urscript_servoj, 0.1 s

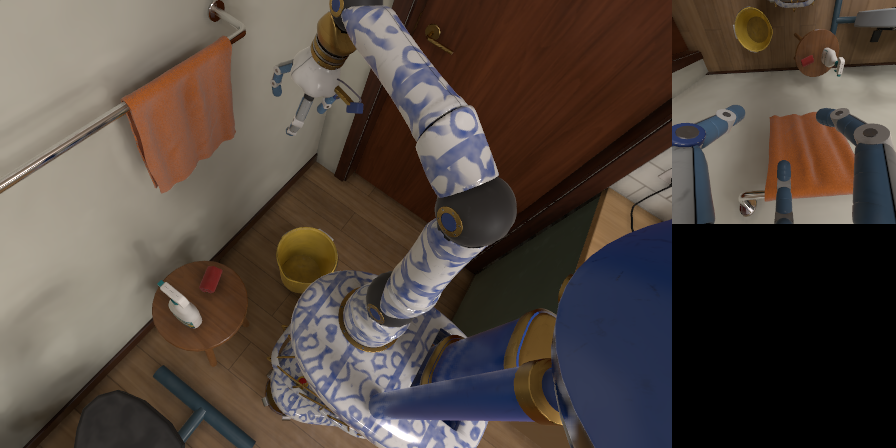R joints 16 -3 -8 88 8 82 -82, 433 -134 1264, 25 4 -97, 51 84 17, 87, tips 0 -57 147, 42 24 147, -42 24 147. Torso joints 547. Camera 154 325 1810, 12 -48 -87, -81 -56 20
servoj([0.2836, -0.0440, -0.1459, 1.5364, 0.1395, 1.4323, -1.4384])
rq_move(98)
set_thumb([0.000, -0.057, 0.147])
set_index([0.042, 0.024, 0.147])
set_middle([-0.042, 0.024, 0.147])
set_torso([0.547])

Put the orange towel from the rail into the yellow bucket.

servoj([0.2655, -0.0132, -0.1221, 1.5135, 0.1651, 1.3688, -1.2484])
rq_move(114)
set_thumb([0.000, -0.049, 0.147])
set_index([0.038, 0.022, 0.147])
set_middle([-0.038, 0.022, 0.147])
